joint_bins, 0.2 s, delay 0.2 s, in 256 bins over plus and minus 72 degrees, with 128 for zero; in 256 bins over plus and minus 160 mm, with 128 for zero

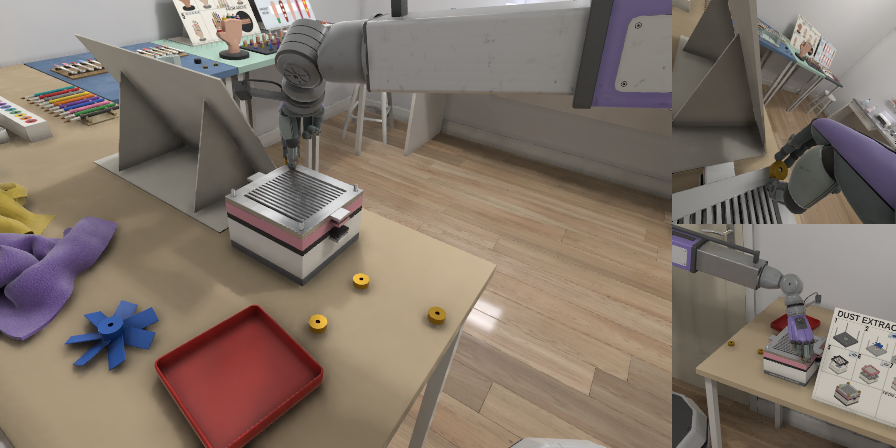R joints -4 80 195 -33 -62 67, 797 -27 879, 0 1 -100, 63 -78 -1, 23, tips 16 27 122, 24 65 123, 6 66 123, -8 28 67, -17 31 57. Torso joints 695. Base. Camera 391 517 1216, 40 -71 -58, -85 -52 5

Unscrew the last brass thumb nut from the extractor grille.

128 128 129 128 127 128 83 127 129 128 128 129 128 128 129 128 128 129 133 127 128 133 128 128 128 128
